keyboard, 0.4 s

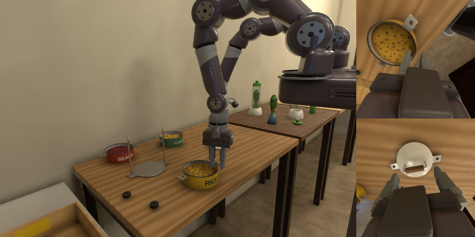R 201 346 1083, 0 100 0, 58 0 82, 94. L 127 363 715, 0 100 0, 91 0 -41, 26. Base. Camera 444, -1 26 97, 100 3 0

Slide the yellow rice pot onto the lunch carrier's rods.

R> a1 f30 s2 L> f14 s1
